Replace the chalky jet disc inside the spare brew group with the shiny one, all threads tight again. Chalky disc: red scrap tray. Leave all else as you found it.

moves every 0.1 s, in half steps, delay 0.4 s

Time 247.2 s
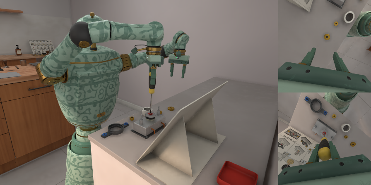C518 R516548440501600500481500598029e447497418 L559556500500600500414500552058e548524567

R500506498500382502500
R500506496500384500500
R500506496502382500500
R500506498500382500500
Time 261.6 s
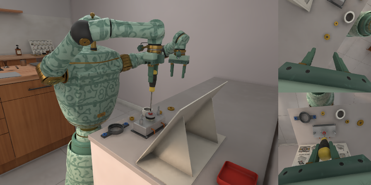C518 R516546440500600500563500578029e447495421 L559556500500600500414500552058e548525567

R498500498498610500500
R498504498500568500500
R498510500500524500500
R498512500
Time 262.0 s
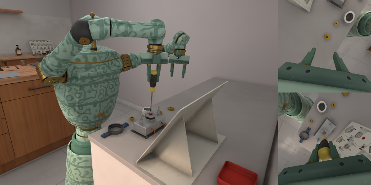C518 R517546440500600500600500504029e447494422 L560556500500600500414500552058e548524567

R500508502500492500500
R500506502502452500500
R500506502502410500500
R500506502502388500500
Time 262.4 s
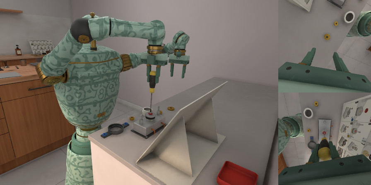C518 R516548439500600500589500454029e446494422 L559556500500600500414500552058e548524567

R498506504502382500500
R498506504502380500500
R498506502502380500500
R498506502502382500500
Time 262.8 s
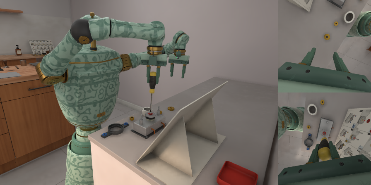C518 R516548440500600500599500484029e447495422 L559556500500600500414500552058e548524567

R496506502502384500500
R496506502502382500500
R496506500502382502500
R498506500502380502500
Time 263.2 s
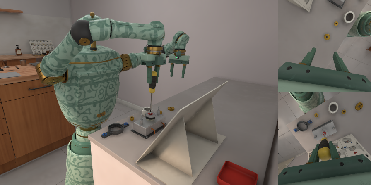C518 R516548440500600499576501565029e447496421 L559556500500600500414500552058e548524567

R496506500502382502500
R496506500502382502500
R496506498502382502500
R498506498502382502500
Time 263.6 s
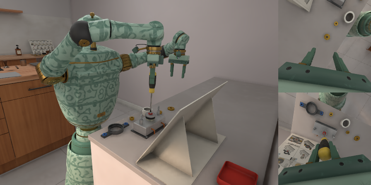C518 R516548440500600499501501600029e447496419 L559556500500600500414500552058e548524567

R498506498502382502500
R498506498502382502500
R498506498502382502500
R500506498502380502500
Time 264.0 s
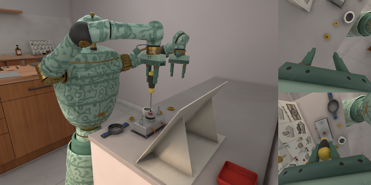C518 R515548440501600499425501566029e446497418 L559556500500600500414500552058e548524567

R500506498500382502500
R500506500500380502500
R500506500500388502500
R500506500500430502500
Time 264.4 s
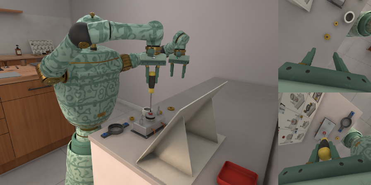C518 R515548439501600500401501487029e446498417 L559556500500600500414500552058e548524567

hold
hold
hold
R498494500502498500500
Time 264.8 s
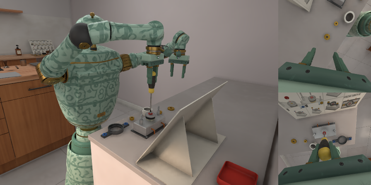C518 R515548439500600499444500417029e447498417 L559556500500600500414500552058e548524567

R498486500502506500500
R498486500500546500500
R496492502498590500500
R496498502500612500500
R498498502500616500500
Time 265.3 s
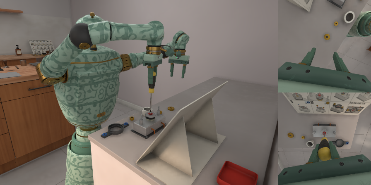C518 R516547439500600500453500412029e447498417 L559556500500600500414500552058e548524567

R498498502500616500500
R498498504500616500500
R498500504500616500500e497492506
R498500502500614500500
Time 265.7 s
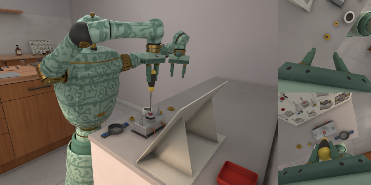C518 R515546439500600500414500449029e446497418 L559556500500600500414500552058e548524567

R500498502498616500500
R500498502498618500500
R500498504498618500500
R500498504500616498500
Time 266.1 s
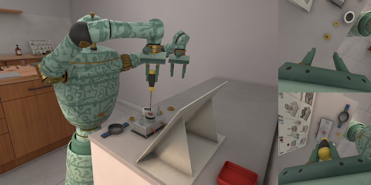C518 R515546440500600500405500531029e446497418 L559556500500600500414500552058e548524567

R500498502500616498500
R502498500500616500500
R502500500500616500500
R502500500498616500500
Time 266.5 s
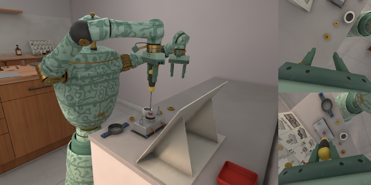C518 R515546440500600500462500592029e446496420 L559556500500600500414500552058e548524567

R500498500498616500500
R500498500500616500500
R500498498500614500500
R500500496500614500500
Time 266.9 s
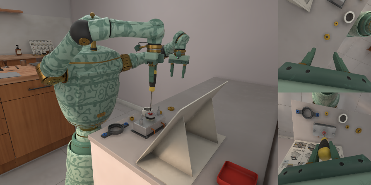C518 R516546440500600500545500589029e446495420 L559556500500600500414500552058e548524567

R500498498500616500500
R500500498500608500500e497490510
R498506498500570500500
R498510500
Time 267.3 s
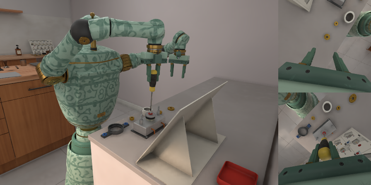C518 R516546440500600500597500525029e446495422 L559556500500600500414500552058e548524567

R498510500
R500508502500492500500
R500504504500452500500
R500504504500410500500
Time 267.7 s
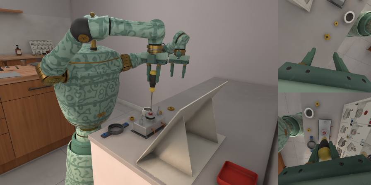C518 R516547439500600500589500455029e446493423 L559556500500600500414500552058e548524567

R500504504502388500500
R498504502502382500500
R498504502502380500500
R498504502502382500500
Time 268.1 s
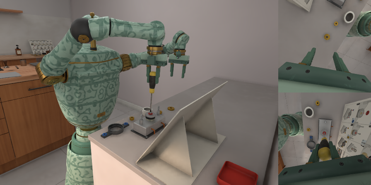C518 R516548440500600499594500466029e446494423 L559556500500600500414500552058e548524567

R498504502502382500500
R496504502502384500500
R496504502502382500500
R496506502502382500500
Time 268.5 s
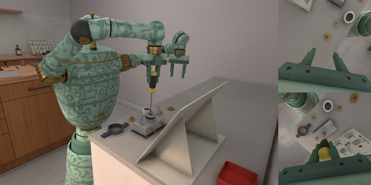C518 R516548440500600499588501547029e447495421 L559556500500600500414500552058e548524567

R498506500502380502500
R498504500502382502500
R498506500502382502500
R496506500502380500500
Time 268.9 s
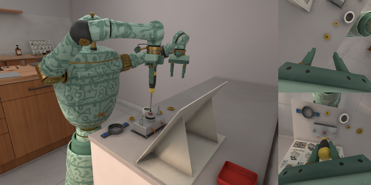C518 R516548440500600499523501597029e446496420 L559556500500600500414500552058e548524567

R496506498504382502500
R498506498502382502500
R498506498502382502500
R498506498502380502500
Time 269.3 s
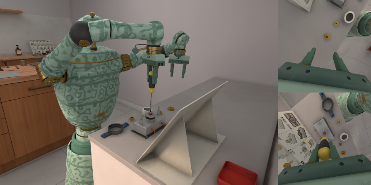C518 R515548440500600499441501581029e447497419 L559556500500600500414500552058e548524567

R500506498502380502500
R500506500502382502500
R500504500500382502500
R500504500500390502500
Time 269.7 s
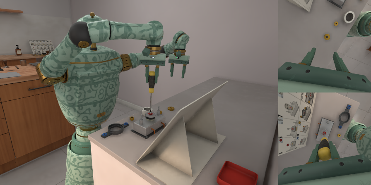C518 R515547440501600499400501509029e446497417 L559556500500600500414500552058e548524567

R500506500502430502500
R500506500500472500500
R498506500500494500500
hold
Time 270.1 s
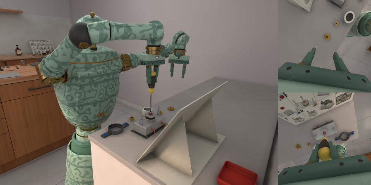C518 R515547439501600500429500430029e447498417 L559556500500600500414500552058e548524567

R500504500
R500494500
R498486500500508500500
R498486502500548500500
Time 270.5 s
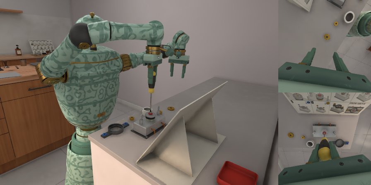C518 R515547439501600500453500412029e447498417 L559556500500600500414500552058e548524567

R496492502500594500500
R496498502500616500500
R498500502500620500500
R498498502500622500500
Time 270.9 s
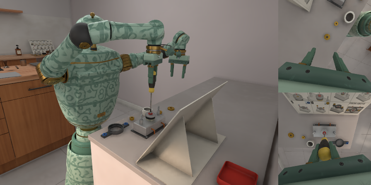C518 R516546439500600500451500413029e447498417 L560556500500600500414500552058e548524567

R498498504500622500500
R498498504500622500500e497492506
R498500502498620500500
R500498502498622500500
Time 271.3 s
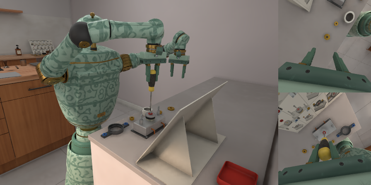C518 R515546439500600500404500471029e446497418 L559556500500600500414500552058e548524567

R500498504500622500500
R500498504500622498500
R500500502498622500500
R502498500498620500500
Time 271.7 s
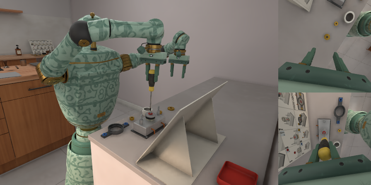C518 R515546440500600500418500557029e446496419 L559556500500600500414500552058e548525567

R502500500500612500500
R500506500500572500500
R498512500500526500500
R500510502
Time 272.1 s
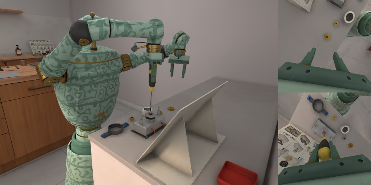C518 R516546440500600500494500600029e446496420 L559556500500600500414500552058e548524567

R498508502500492500500
R498506502502454500500
R498506502502412500500
R498506502502390502500
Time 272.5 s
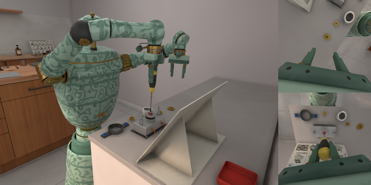C518 R516547440500600500546500589029e447496420 L559556500500600500414500552058e548524567

R496506500502386502500
R496506500504386500500
R496506498504384502500
R498506498502384502500
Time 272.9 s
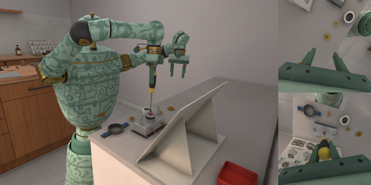C518 R516547440500600499516501599029e447496420 L559556500500600500414500552058e548524567

R498506500502384502500
R498506498502386502500
R498506498502386502500
R500506498502384502500
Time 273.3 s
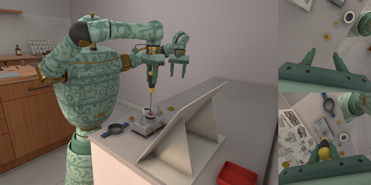C518 R515547440501600499438501579029e446497418 L559556500500600500414500552058e548525567

R500506498500384502500
R500506498500386502500
R500506498502394500500
R500506498502432500500
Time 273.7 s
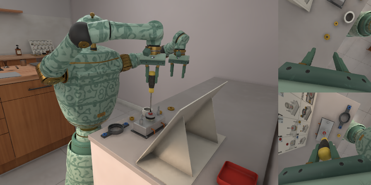C518 R515547440501600500400501507029e446497417 L559556500500600500414500552058e548525567

R500506500500472502500
hold
hold
R498490500 L486506481
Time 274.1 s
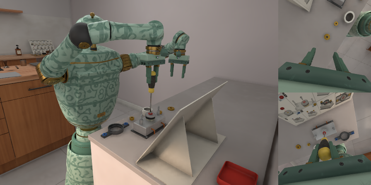C518 R515547439501600500427500432029e447498417 L559556500500600500414500552058e548525567

R496470498 L470512459500500500509
R484450498 L453520435
R463444496 L441524422
R433462493 L434526412
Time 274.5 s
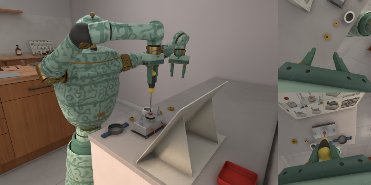C518 R516547439500600499435500424029e447498417 L559556500500600500414500552058e548525567

R408484490 L434526410
R398494487 L434528410
R394496489 L436528410
R394498491e411488453 L436528412
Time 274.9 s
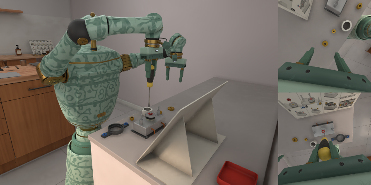C518 R512539439500600500435500424029e443494418 L551560488500600501414500552067e551523557

R394498489 L434528412
R394496489 L434528412
R392496489 L436528412
R394496489 L441526420
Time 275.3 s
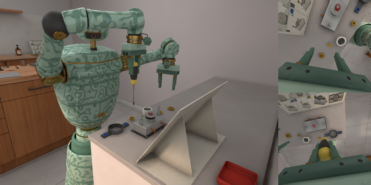C518 R492537436501600499435500424029e426490406 L538566469500600501414500552067e552522538

R396496491502500502500 L448524431
R407496492e426530470 L467522455
R421498492e443536470 L484520478
R445500494e462528480 L495512494
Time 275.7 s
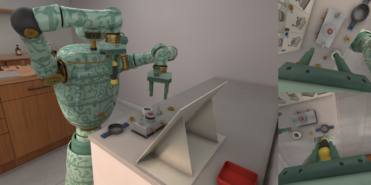C518 R470537434501600499435500424029e407489398 L524572450500600501414500552067e548523517

R464498498e476518486 L500504500
R482498500
hold
hold
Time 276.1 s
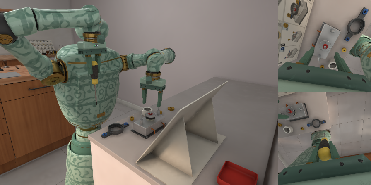C518 R450536432501600500435501424029e391495392 L517577440501600501414500552067e544525506

hold
hold
hold
hold
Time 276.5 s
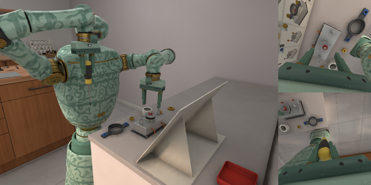C518 R445536431500600500435500424029e388497390 L517578440500600500414500552067e544525506

hold
L500498500
hold
R498498502500502500500 L500498502
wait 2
L496518500
L494538501e506532497
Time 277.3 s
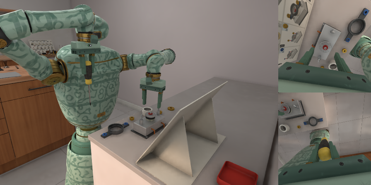C518 R445536431500600500435500424029e388497390 L517578440500600500414500552067e544525506

R500500500 L496548500
L500546500
L500538502
L498526502
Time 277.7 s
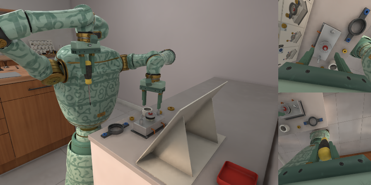C518 R445536431500600500435500424029e388497390 L517580440500600500414500552067e544526506

hold
L500504500
hold
L500498502500500500493
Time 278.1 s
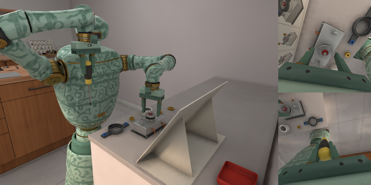C518 R445536431500600500435500424029e388497390 L516589440500600500414500552067e545533505

hold
L498498500500500500493
hold
L498500500500500500493
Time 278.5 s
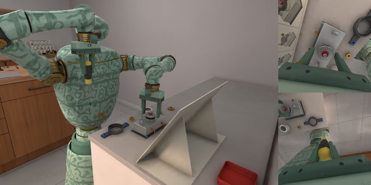C518 R445537431500600500435500424029e388497390 L517590440500600500415500552067e545535505

hold
L500498502500500500493
hold
L500500500500500500493
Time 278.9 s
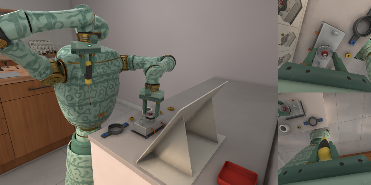C518 R445537431500600500435500424029e388497390 L516590440500600500415500552049e545534505

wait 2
L500498502
L500496502
L500494500
L500492500
L500492500
hold
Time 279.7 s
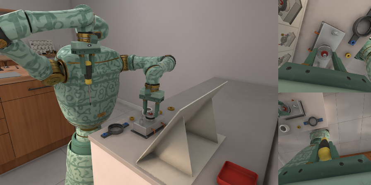C518 R445537431500600500435500424029e388497390 L516590440500600500415500552049e545534505

hold
hold
L500492502
L500482502
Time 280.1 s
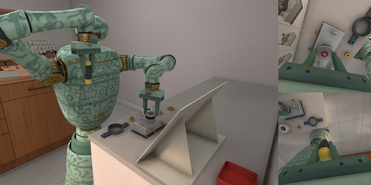C518 R445537431500600500435500424029e388497390 L516589440500600500415500552049e545534505

L500470500
L498460502
L499452506
L499452514
L499462530
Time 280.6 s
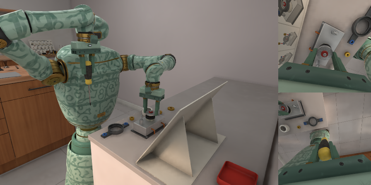C518 R445537431500600500435500424029e388497390 L517587440500600500415500552049e545532505

L499476546
L498490561
L499496568
L499500570
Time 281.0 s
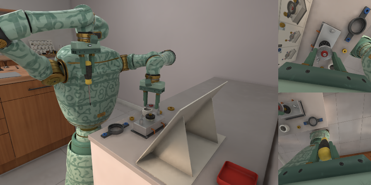C518 R445537431500600500435500424029e388497390 L517578441500600500414500552049e545526507

L499500568
L499498568
L499500570
L499502568
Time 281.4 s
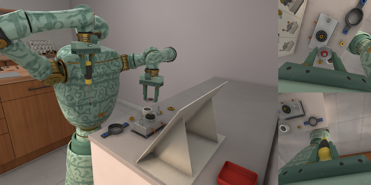C518 R445537431500600500435500424029e388497390 L516575453500600500414501552049e548523517

L499506564
L500516552
L498530540
L499546524
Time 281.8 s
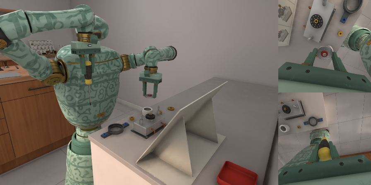C518 R445537431500600500435500424029e388497390 L516575467500600500414500552049e552523530

L501554510
L500550504
L500542502
L498530502
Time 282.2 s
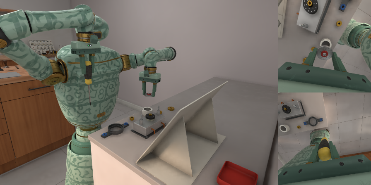C518 R445537431500600500435500424029e388497390 L516579479500600500414500552049e553526540

L498518500e502520498
L498508500
hold
hold
